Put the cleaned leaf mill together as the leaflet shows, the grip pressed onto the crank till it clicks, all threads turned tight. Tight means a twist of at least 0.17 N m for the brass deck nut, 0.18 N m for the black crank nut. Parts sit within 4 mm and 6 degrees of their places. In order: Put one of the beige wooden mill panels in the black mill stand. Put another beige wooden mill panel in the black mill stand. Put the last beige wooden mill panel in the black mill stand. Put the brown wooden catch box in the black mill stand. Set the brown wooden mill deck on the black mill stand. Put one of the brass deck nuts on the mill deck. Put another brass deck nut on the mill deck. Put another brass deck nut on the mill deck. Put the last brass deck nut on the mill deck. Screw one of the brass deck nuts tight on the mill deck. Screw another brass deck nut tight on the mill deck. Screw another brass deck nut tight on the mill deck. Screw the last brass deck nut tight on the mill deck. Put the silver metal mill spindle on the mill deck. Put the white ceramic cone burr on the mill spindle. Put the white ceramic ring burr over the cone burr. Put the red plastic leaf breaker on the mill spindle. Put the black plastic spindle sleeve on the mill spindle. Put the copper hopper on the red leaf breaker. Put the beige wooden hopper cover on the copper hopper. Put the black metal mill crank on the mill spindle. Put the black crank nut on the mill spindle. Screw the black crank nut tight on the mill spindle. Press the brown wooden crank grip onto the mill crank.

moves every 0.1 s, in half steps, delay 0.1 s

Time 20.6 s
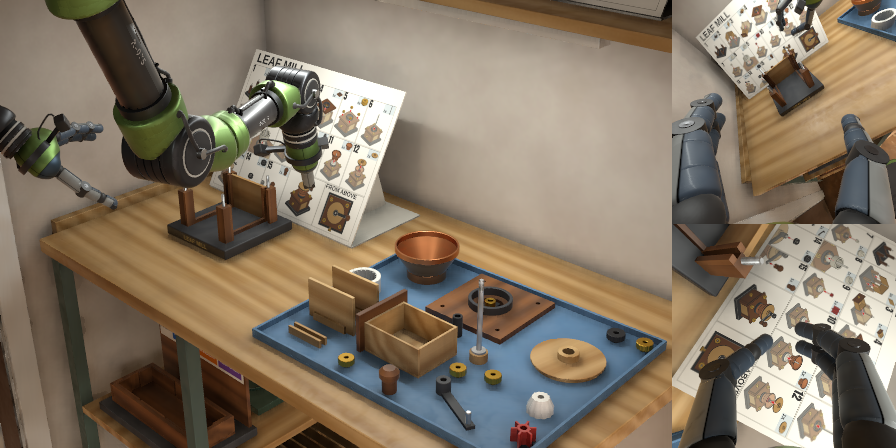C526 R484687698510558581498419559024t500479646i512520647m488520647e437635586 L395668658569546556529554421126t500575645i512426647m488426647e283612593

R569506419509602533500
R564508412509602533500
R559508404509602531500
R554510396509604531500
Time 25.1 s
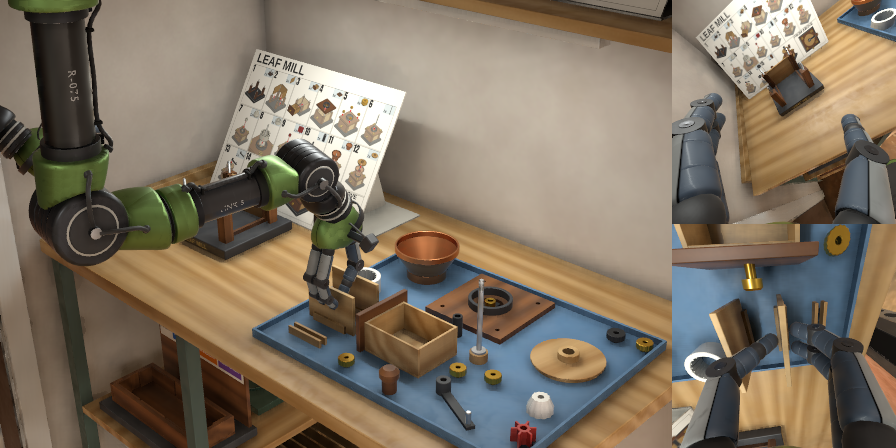C526 R494705608494600494430492429009t500487646i512513647m488513647e413642551 L395668657569546556529554421126t500575645i512426647m488426647e283612593

R500500498t500506500i500494500m500494500
Rt500501500i500497500m500497500
Rt500512494i500491496m500491496
Rt500522487i500483491m500483491
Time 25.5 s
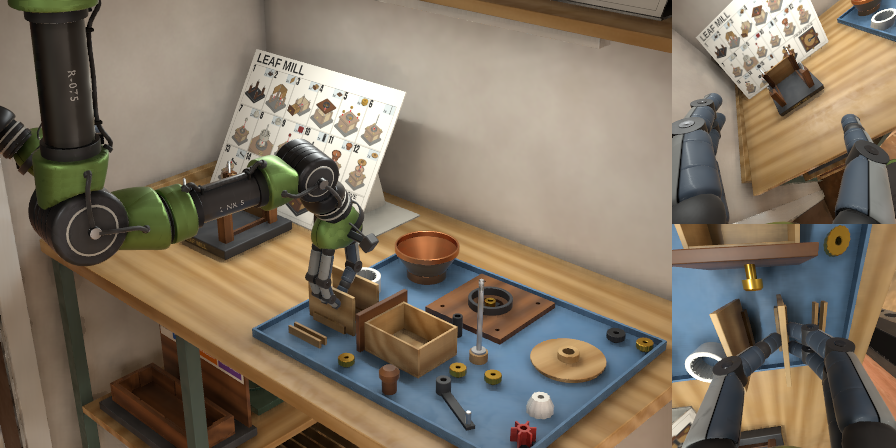C526 R494705608494600494430492429002t500490646i512509648m488509647e413642551 L395668657569546556529554421126t500575645i512426647m488426647e283612593

Rt500529481i500477487m500477487
R500500500i500477487
Ri500476487m500476487
Rt500527483
hold
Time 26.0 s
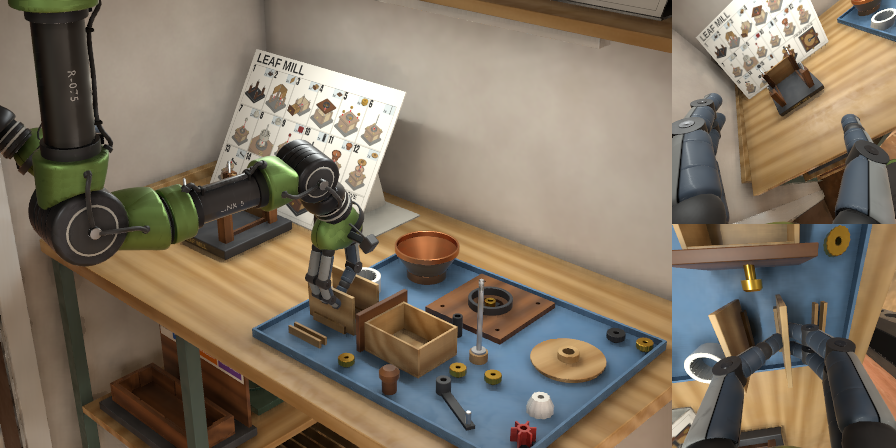C526 R494705608494600494430492429000t500492645i512509647m488509647e413642551 L395668657569546556529554421126t500575645i512426647m488426647e283612593

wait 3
R500500502
R500500504
hold
hold
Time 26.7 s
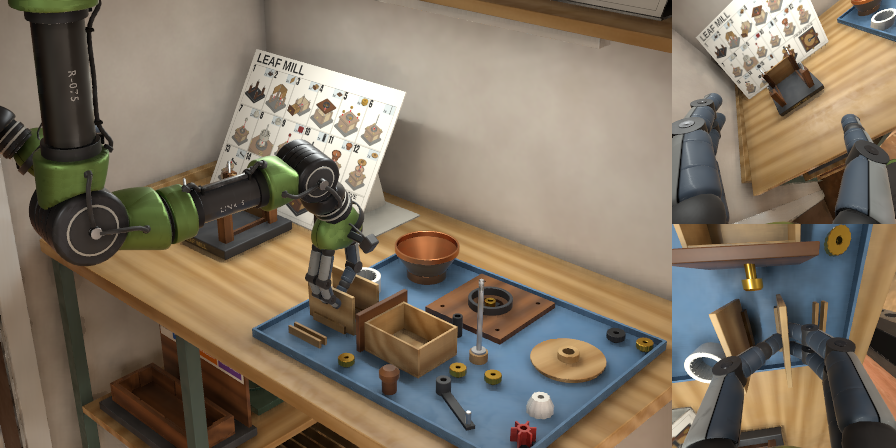C526 R494705608494600494430492429000t500492645i512509647m488509647e414642551 L395668657569546556529554421126t500575645i512426647m488426647e283612593

hold
R500476500
R498452502500498500500
R488426519500484500500
R472414541500470500500
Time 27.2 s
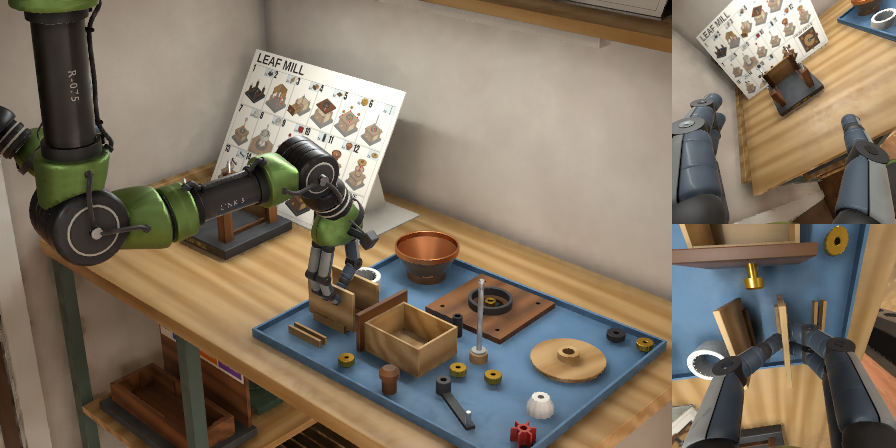C526 R494701609494600494431492428000t500492645i512509647m488509647e413642551 L395668657569546556529554421126t500575645i512426647m488426647e283612593

R449416575500452500500
R428424607500442502500
R414438633500436502500
R407450645498434502500
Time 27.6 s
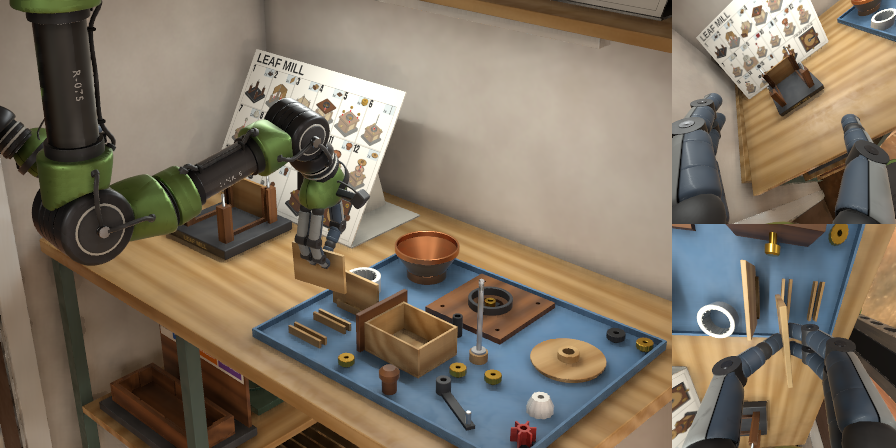C526 R486689620496600493450492414000t500492645i512509647m488509647e417642552 L395668657569546557529554421126t500575645i512426647m488426647e283612593

R404458654500432502500
R404464658500432502500
R405466660500432502500t500526484
R405468660500432502500
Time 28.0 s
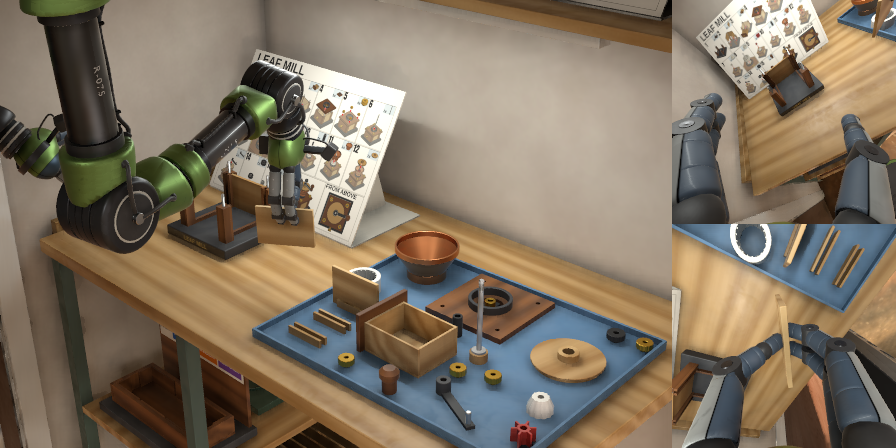C526 R472682644499600491484491402000t500492645i512509647m488509647e424642563 L395668657569546557529554421126t500575645i512426647m488426647e283612593

R405466660500432502500
R407466659500432502500
R407464661500432502500
R409464661502432502500
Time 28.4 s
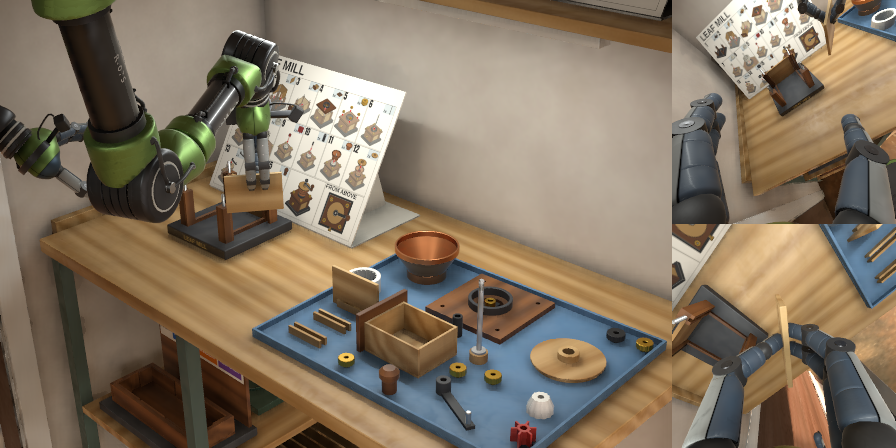C526 R458677669502599490520490403000t500492645i512509647m488509647e429638581 L395668657569546557529554421126t500575645i512426647m488426647e283612593

R409466659502434502500
R408468657502434502500
R414478649502438502500
R422492634502444502500
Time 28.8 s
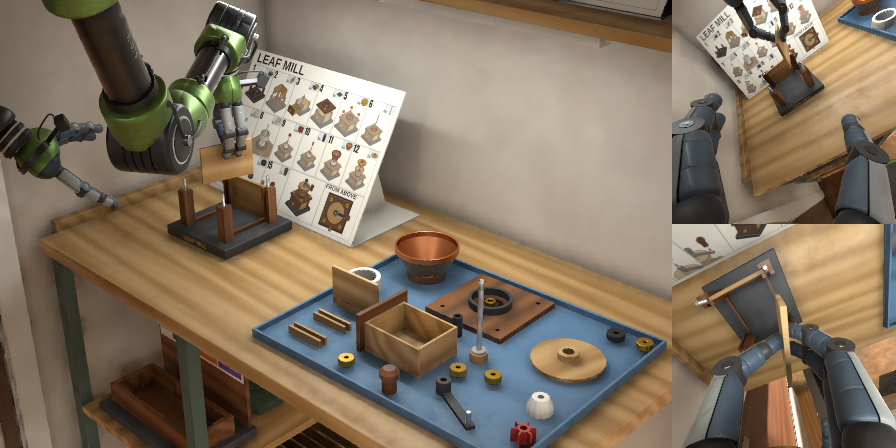C526 R444673694505599491553490416000t500492645i512509647m488509647e430628604 L395668658569546557529554421126t500575645i512426647m488426647e283612593

R443516598502456502500
R465534558502470502500
R482532526
R495520507
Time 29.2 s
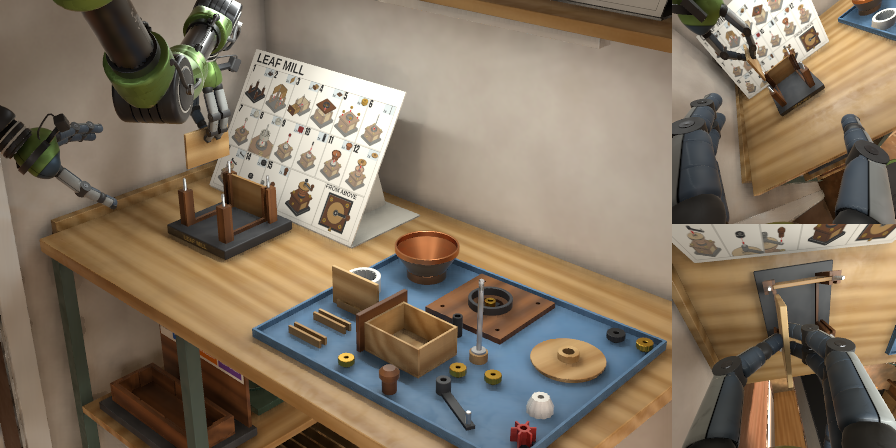C526 R435675709507600493571490430000t500492645i512509647m488509647e430619616 L395669658569546556529554421126t500575645i512426647m488426647e283612593

hold
R500502498
hold
hold
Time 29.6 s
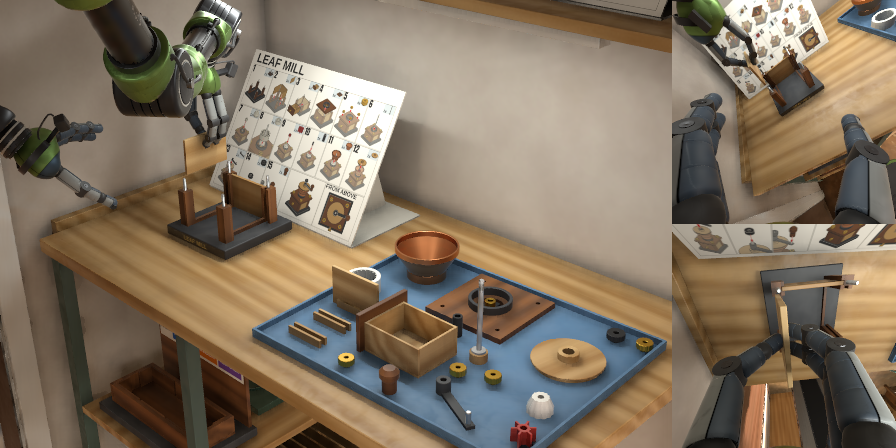C526 R435677710506600494572491431000t500492645i512509647m488509647e430619616 L395668658569546556529554421126t500575645i512426647m488426647e283612593

hold
hold
R501498494
hold
